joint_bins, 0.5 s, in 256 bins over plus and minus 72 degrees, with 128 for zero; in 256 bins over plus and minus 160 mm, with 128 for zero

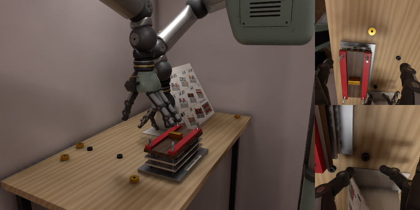R joints 81 29 -121 101 -62 -17 151, 442 -182 867, 1 -11 -99, 98 18 -1, 47, tips 0 -34 145, 23 98 134, 0 31 146, -23 103 129. L joints 93 21 -113 123 -70 -10 9, 372 76 989, 1 0 -100, 100 -1 1, 126, tips 0 74 146, 23 -101 131, 0 -74 147, -23 -99 133. Torso joints 881. Base. Camera -42 741 1250, 47 -84 -27, -88 -48 -2

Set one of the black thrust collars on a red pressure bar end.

119 127 128 119 135 124 121 68 128 133 128 128 128 128 128 122 128 128 128 128 128 128 128 128 128 128 128 255 128 128 128 128 128 128 128 128 128 128 128 128 127 128 128 128
